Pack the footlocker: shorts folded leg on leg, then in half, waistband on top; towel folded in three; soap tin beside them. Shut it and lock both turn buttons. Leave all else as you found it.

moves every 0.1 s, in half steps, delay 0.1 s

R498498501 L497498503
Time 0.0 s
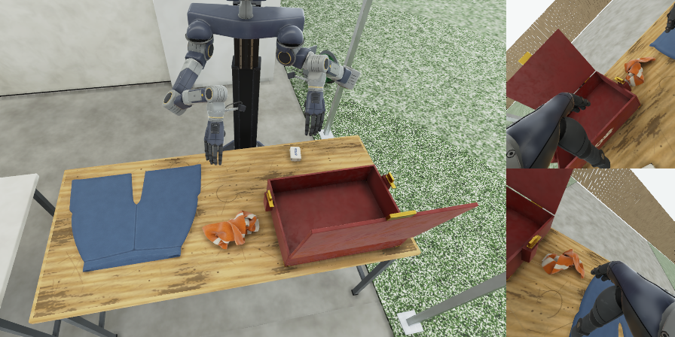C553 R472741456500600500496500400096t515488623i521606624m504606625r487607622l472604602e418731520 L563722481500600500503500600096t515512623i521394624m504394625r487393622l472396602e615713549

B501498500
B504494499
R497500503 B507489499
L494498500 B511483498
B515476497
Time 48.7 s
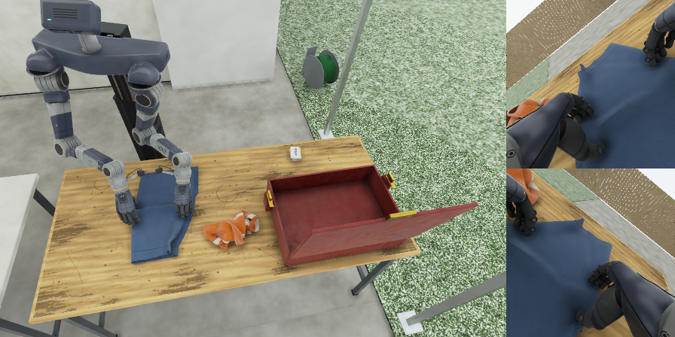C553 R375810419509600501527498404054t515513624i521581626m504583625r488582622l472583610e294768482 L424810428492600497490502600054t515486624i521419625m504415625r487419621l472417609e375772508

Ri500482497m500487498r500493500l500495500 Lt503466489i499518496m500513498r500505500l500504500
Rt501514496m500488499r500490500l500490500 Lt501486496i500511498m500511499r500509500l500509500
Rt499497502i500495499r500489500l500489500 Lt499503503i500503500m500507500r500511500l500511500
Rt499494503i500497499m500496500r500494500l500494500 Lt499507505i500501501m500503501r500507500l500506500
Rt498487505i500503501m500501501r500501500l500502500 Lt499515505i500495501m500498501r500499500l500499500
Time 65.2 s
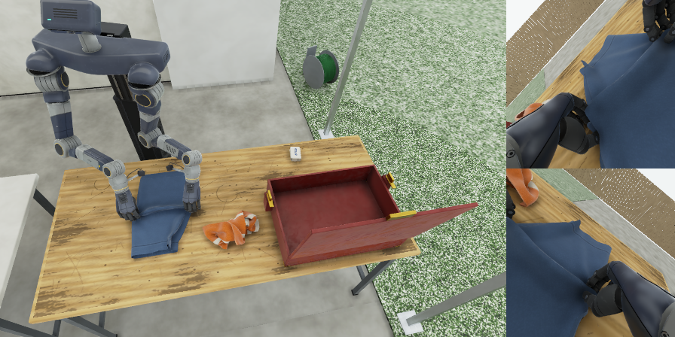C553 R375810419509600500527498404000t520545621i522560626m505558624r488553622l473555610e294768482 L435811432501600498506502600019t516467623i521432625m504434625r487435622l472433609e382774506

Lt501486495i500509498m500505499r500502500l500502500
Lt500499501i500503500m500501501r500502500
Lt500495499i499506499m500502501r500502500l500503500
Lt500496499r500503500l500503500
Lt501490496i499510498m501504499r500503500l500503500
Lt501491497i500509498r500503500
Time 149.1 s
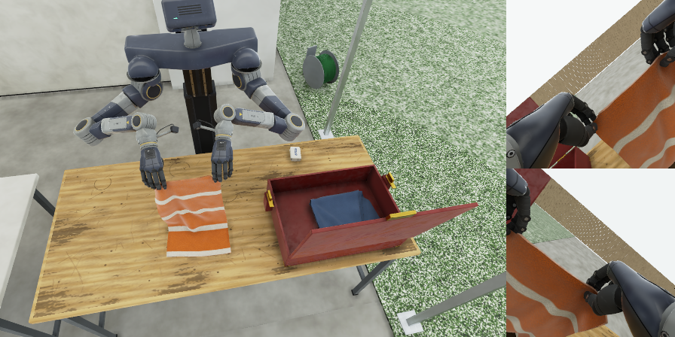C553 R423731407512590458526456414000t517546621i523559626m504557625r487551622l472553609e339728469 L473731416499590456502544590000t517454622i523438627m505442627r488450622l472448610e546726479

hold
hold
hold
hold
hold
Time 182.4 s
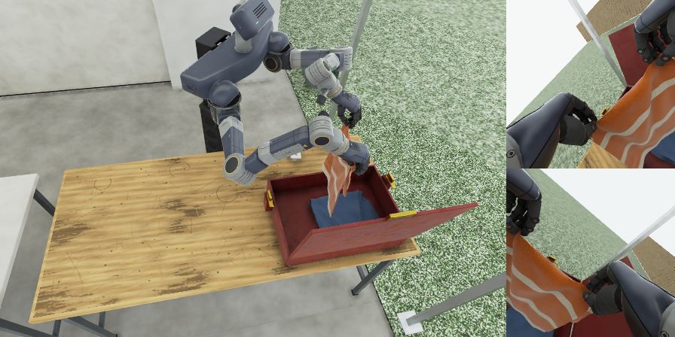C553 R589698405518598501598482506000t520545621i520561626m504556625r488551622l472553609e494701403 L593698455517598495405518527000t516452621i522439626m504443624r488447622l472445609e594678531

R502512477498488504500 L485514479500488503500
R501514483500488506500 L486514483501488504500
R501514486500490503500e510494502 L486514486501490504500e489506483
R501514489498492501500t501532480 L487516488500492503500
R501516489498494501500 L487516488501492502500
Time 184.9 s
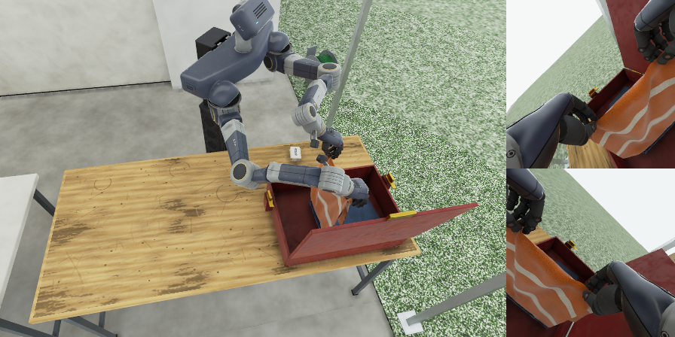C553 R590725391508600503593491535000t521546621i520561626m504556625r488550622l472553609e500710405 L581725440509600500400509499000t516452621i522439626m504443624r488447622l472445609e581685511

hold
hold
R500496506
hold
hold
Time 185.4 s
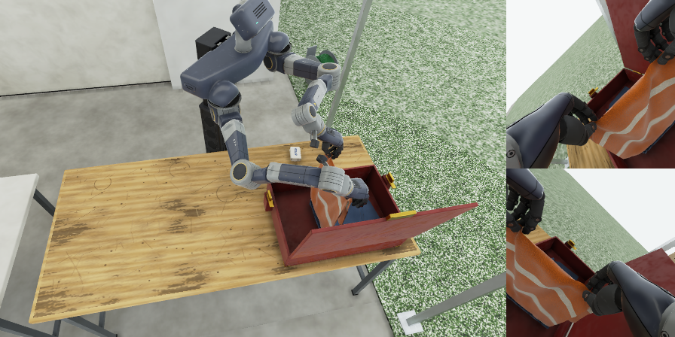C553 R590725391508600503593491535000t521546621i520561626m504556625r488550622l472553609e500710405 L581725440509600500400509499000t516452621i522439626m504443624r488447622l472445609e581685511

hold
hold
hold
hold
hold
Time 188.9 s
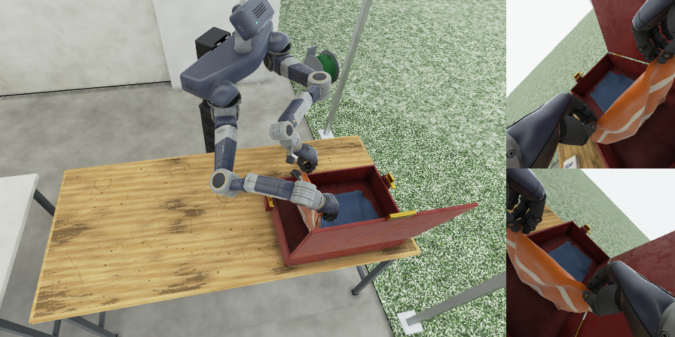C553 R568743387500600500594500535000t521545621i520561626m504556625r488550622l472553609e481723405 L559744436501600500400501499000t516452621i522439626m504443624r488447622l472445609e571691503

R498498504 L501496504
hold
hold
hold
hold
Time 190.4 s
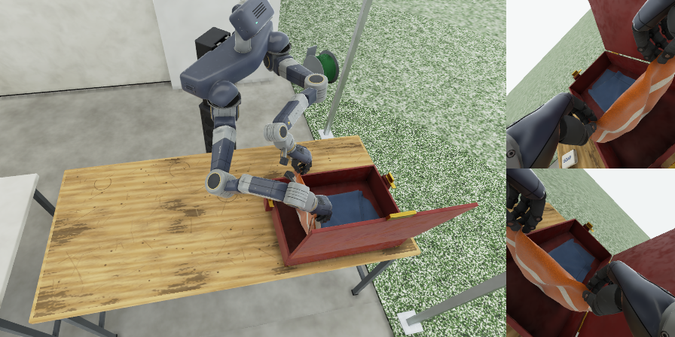C553 R562745386499600500594501535000t521545621i520561626m504556625r488550622l472553609e477725405 L552745435499600500400499499000t516452621i522439626m504443624r488447622l472445609e568692501

R473506499498500501500 L473506499
R472506498 L472506498498500501500
R471504496500500503500 L471506496500500503500e478500490
R472504498500500503500 L473504499
R483502501e487496500 L483502501
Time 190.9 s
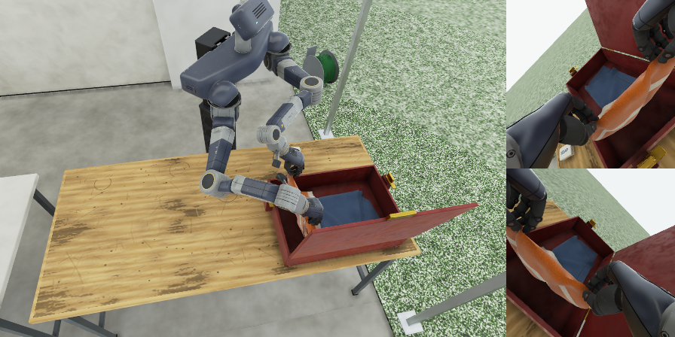C553 R555747385497600499594503535000t521545621i520561626m504556625r488550622l472553609e472727406 L546747433497600500400497499000t516452621i522439626m504443624r488447622l472445609e563693498

hold
hold
hold
hold
hold
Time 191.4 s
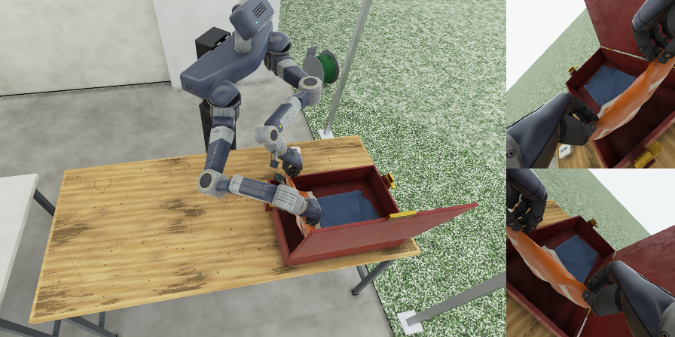C553 R553747384497600499594503535000t521545621i520561626m504556625r488550622l472553609e470726406 L544747433497600500400497499000t516452621i522439626m504443624r488447622l472445609e562693498

hold
hold
hold
hold
hold
hold
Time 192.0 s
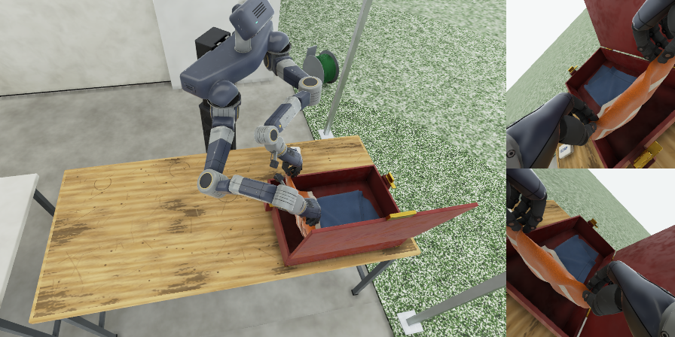C553 R553747384497600499594503535000t521545621i520561626m504556625r488550622l472553609e470726406 L544747433497600500400497499000t516452621i522439626m504443624r488447622l472445609e562693498

hold
hold
R493498501498496501500 L489498499498496501500
R489498499498494501500 L477498498498494501500
R486498499500494500500 L473498496500494500500
R486498499500494500500 L473498496501492502500
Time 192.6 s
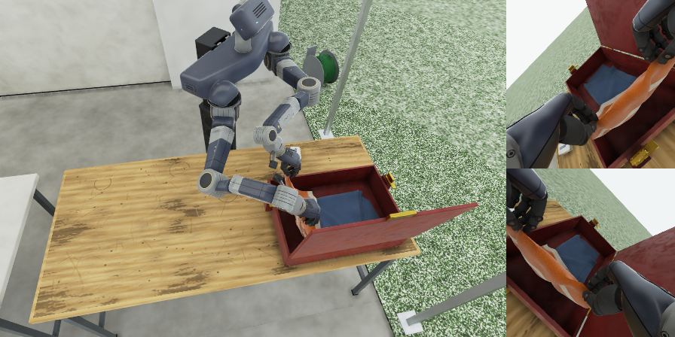C553 R552748384496600498593504537000t521545621i520561626m504556625r488550622l472553609e470726406 L541747432496600499400496497000t516452621i522439626m504443624r488447622l472445609e559694497

R486498499498492501500 L476498497500492503500
R487498500498492501500 L476500497498494501500
R487498500498494501500 L476498497500494500500
R487498500498494501500 L477498498500494500500
R490496501 L484498500498496501500
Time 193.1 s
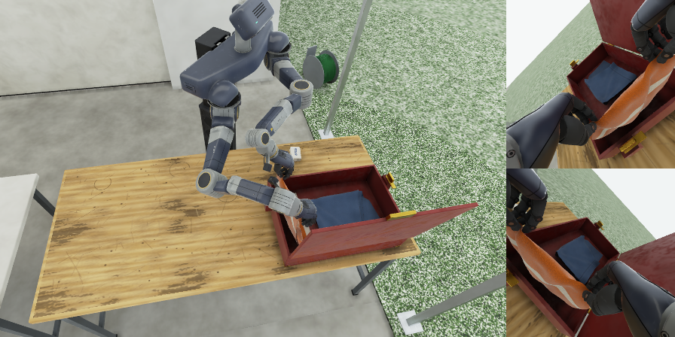C553 R548748383496600498590505543000t521545621i520561626m504556625r488550622l472553609e469726406 L535747430495600500401495490000t516452621i522439626m504443624r488447622l472445609e552695494

hold
R500498503
hold
hold
hold
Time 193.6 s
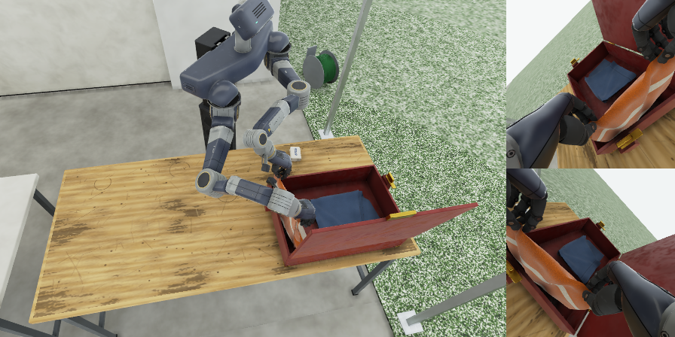C553 R547747383495600497589505544000t521545621i520561626m504556625r488550622l472553609e468726406 L533747430495600499401495489000t516452621i522439626m504443624r488447622l472445609e550695494

hold
hold
hold
hold
hold
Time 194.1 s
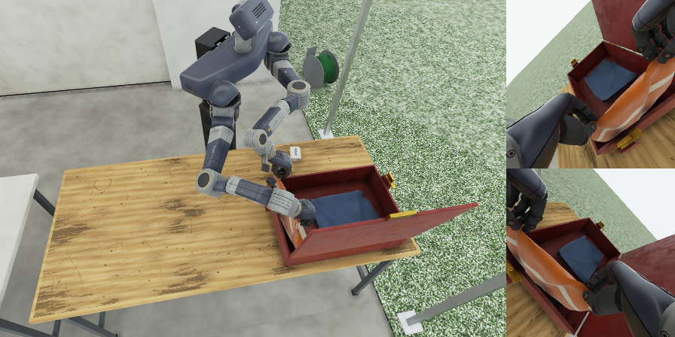C553 R547747383495600497589505544000t521545621i520561626m504556625r488550622l472553609e468726406 L533747430495600499401495489000t516452621i522439626m504443624r488447622l472445609e550695494

hold
hold
hold
hold
hold
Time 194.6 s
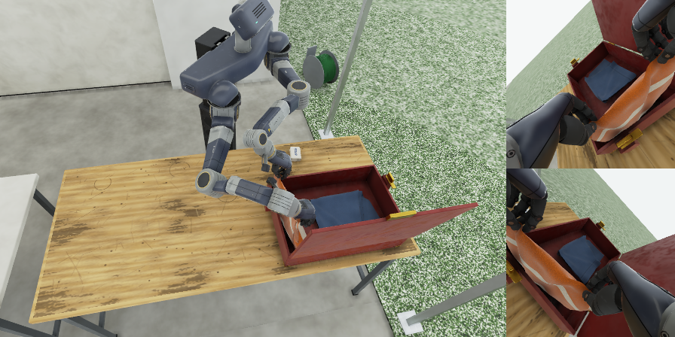C553 R547747383495600497589505544000t521545621i520561626m504556625r488550622l472553609e468726406 L533747430495600499401495489000t516452621i522439626m504443624r488447622l472445609e550695494

hold
hold
R498510504500502500500 L504510505500502500500
R497522503500504503500 L507522505500504503500
R498528501498506504500 L510528505500506503500
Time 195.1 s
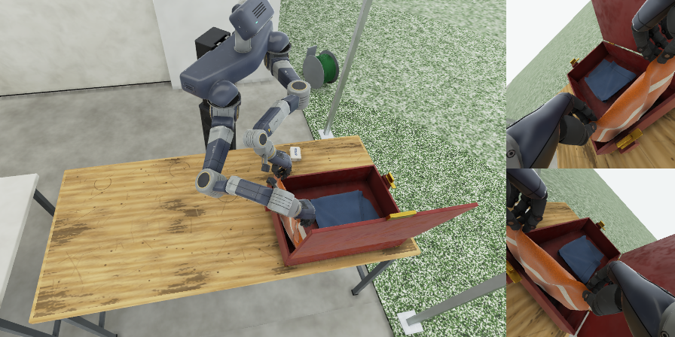C553 R547748383495600497590505544000t521545621i520561626m504556625r488550622l472553609e468726406 L533748430495600499401495489000t516452621i522439626m504443624r488447622l472445609e550695494

R500528503498506504500 L510528505500506503500
R500526503498506501500 L508528506500506503500
R498526504498506501500 L508528506500506503500
R498528504498506504500 L508528506498504504500e517512504
R503528503498504504500 L510528505500504506500e517510504
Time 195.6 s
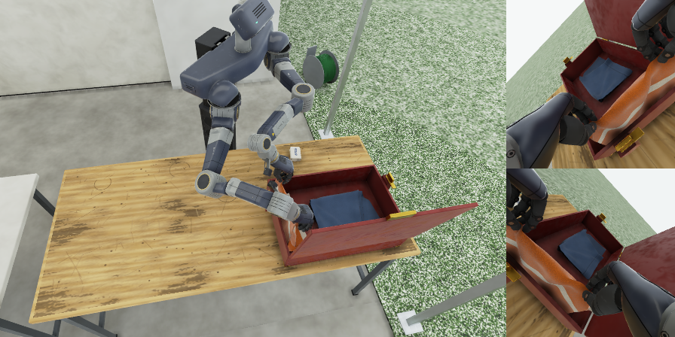C553 R547756382492600497592508539000t521545621i520561626m504556625r488550622l472553609e467731408 L536756431492600500400492495000t516452621i522439626m504443624r488447622l472445609e555700495

R504528505498502504500 L511530507501504504500e514510504
R505528506498502504500 L511530507501502504500
R507526505498504504500e503502500 L510526505498502504500
R507528505498504504500 L511528507498504504500
R507528505495502504500 L511528507500502506500
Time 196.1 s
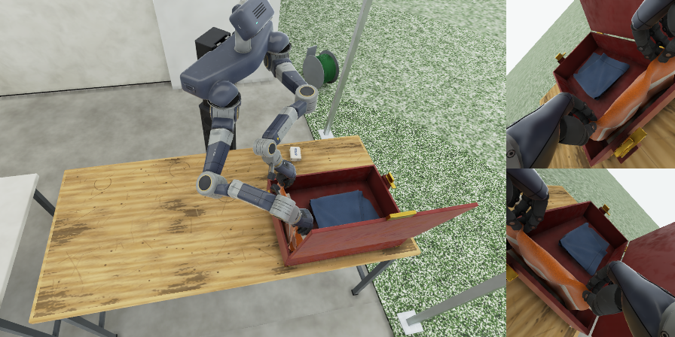C553 R548765383488599496593513535000t521545621i520561626m504556625r488550622l472553609e468733409 L538765431488599500401488498000t516453621i522439626m504443624r488447622l472445609e560703497

R508526506497500505500 L511526507500500506500
R511524507497500505500 L510526505500500506500
R511524507497500505500 L511526507500500506500
R511526507497500505500 L512524505500500506500
R511524507498500504500 L511522507500500506500
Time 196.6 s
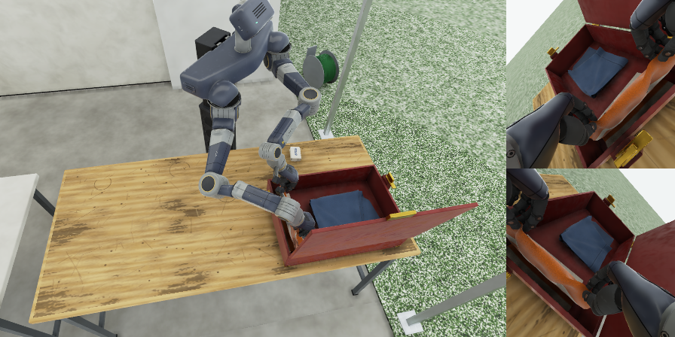C553 R550772383483598493592518534000t521545621i520561626m504556625r488550622l472553609e470735410 L541773432482598500402482499000t516453621i522439626m504443624r488447622l472445609e564707499

R507512505500500503500 L507514505
R503502503
hold
L498498504
hold
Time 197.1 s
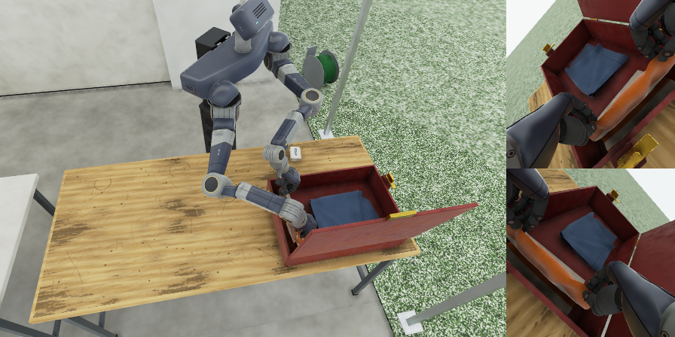C553 R552776384481598493592521534000t521545621i520561626m504556625r488550622l472553609e472735410 L543776432480598500402480499000t516453621i522439626m504443624r488447622l472445609e565709500

hold
hold
hold
hold
hold
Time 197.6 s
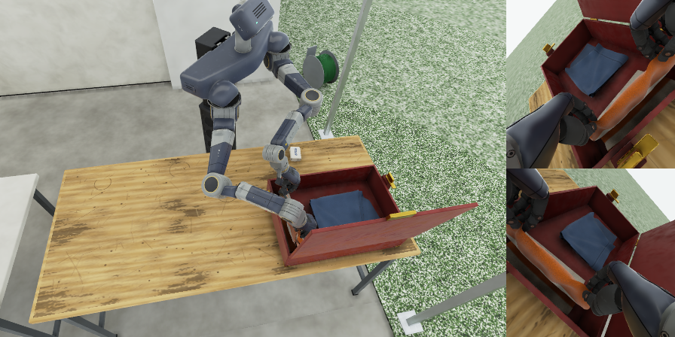C553 R552776384481598493592521534000t521545621i520561626m504556625r488550622l472553609e472735410 L543776432480598500402480499000t516453621i522439626m504443624r488447622l472445609e566709500

hold
hold
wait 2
R494476502500500497500 L494476502500500497500
R490454503502500493500 L490456503500500494500
R490446503504500492500 L488448502499500493500e487470490
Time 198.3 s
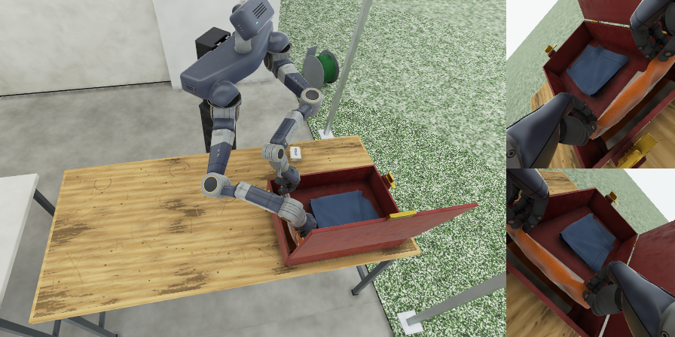C553 R551773384482598493592519534000t521545621i520561626m504556625r488550622l472553609e472735410 L542773432481598500402481499000t516453621i522439626m504443624r488447622l472445609e565709499

R491450502504500492500 L493450504499500490500e489466493
R498452501502500493500e495484491 L500452506499500490500
R505454506502500493500e501482492 L504456505501500492500
R512454505502500493500e508482494 L511456504501500492500
R514460507504500492500e510486494 L515458508501500492500
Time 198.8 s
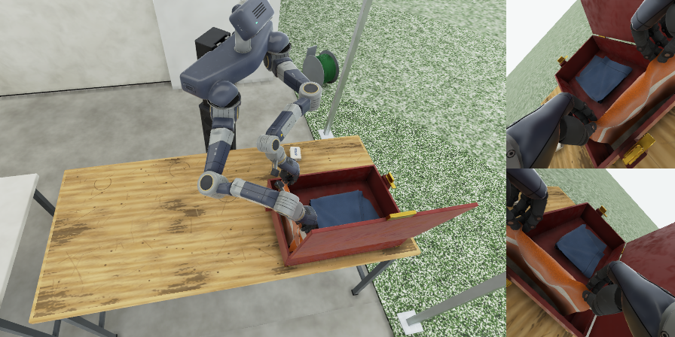C553 R551760384490599496593511535000t521545621i520561626m504556625r488550622l472553609e469731408 L542760433490599500401490499000t516452621i522439626m504443624r488447622l472445609e563700498

R516458507504500492500 L516456507499500493500
R518456506502500493500 L519458507500500494500
R519456507503500495500 L519458507500500494500
R521456509502500496500 L521456509500500494500
R525456508502500496500 L523456509499500496500
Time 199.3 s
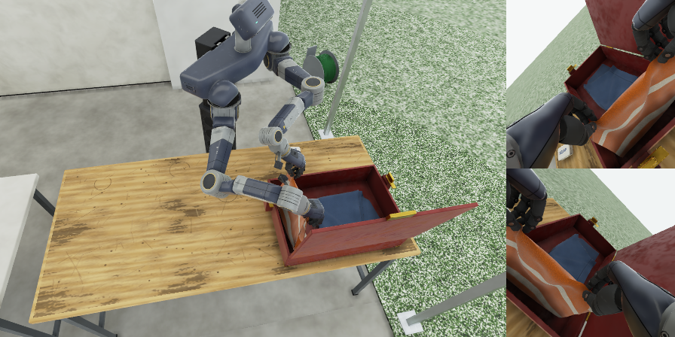C553 R557749385496600499594504535000t521546621i520561626m504556625r488550622l472553609e473727406 L547749434496600500400496499000t516452621i522439626m504443624r488447622l472445609e565694499

R525456508502500496500 L526456509499500496500
R526456509500500494500 L528458508500500494500
R528458508 L528460508
R528460508500500497500 L526460509500500497500
R528462508e526470494 L527464511
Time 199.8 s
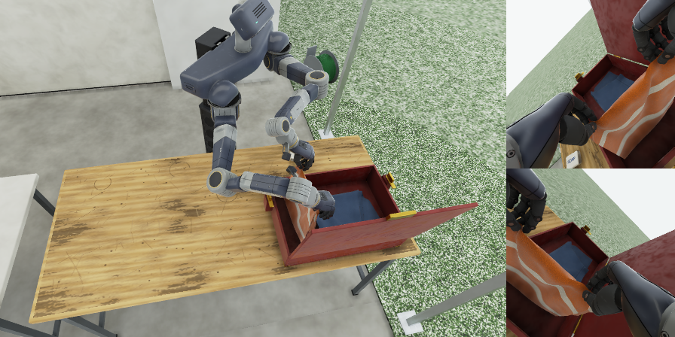C553 R563738386499600500594501535000t521546621i520561626m504556625r488550622l472553609e479721404 L554738435499600500400499499000t516452621i522439626m504443624r488447622l472445609e568688502

R529468510e525470495 L529468510
R530472511 L529472510
R532478510 L532478510
R533484511 L535484510e516484516
R535488510 L537490510
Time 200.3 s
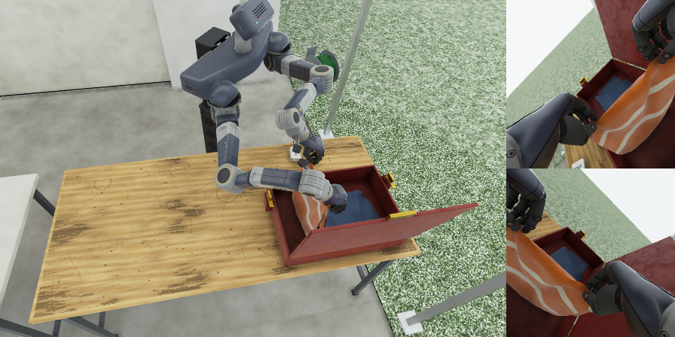C553 R573730388500600500594500535000t521546621i520561626m504556625r488550622l472553609e486714403 L564730437500600500400500499000t516452621i522439626m504443624r488447622l472445609e572684505

R533492509 L535492510
R521494509 L521494509
R505496506
hold
hold
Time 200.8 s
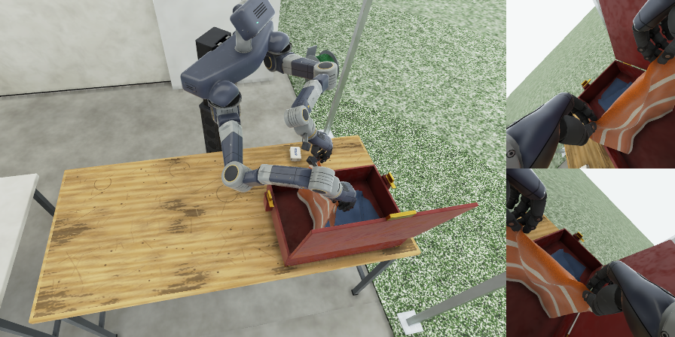C553 R579729389500600500594500535000t521546621i520561626m504556625r488550622l472553609e492712404 L570729438500600500400500499000t516452621i522439626m504443624r488447622l472445609e576682509

hold
hold
hold
hold
hold
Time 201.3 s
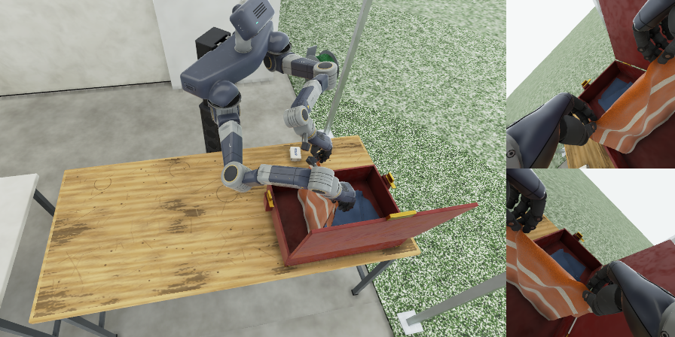C553 R579729389500600500594500535000t521546621i520561626m504556625r488550622l472553609e492712404 L570729438500600500400500499000t516452621i522439626m504443624r488447622l472445609e576682509

hold
hold
hold
hold
hold
